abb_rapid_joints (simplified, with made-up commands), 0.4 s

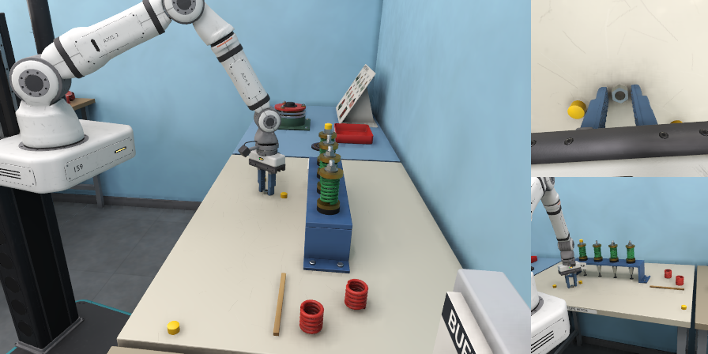R joints -32 58 92 0 30 -34, 546 306 14, 0 0 -100, -92 40 0, 28. Torso joints 591. Base. Camera 928 -724 507, -32 87 -38, 94 35 1
MoveAbsJ [-32.2,58.0,92.4,-0.2,29.7,-34.2], v10, fine, tool0;
g_MoveTo 28.2;
Set_torso [590.6];
Set_base [0.0,0.0,0.0];

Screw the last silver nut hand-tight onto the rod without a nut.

MoveAbsJ [-32.3,57.6,92.6,-0.2,29.9,-34.1], v10, fine, tool0;
g_MoveTo 0.2;
Set_base [0.1,0.0,0.0];
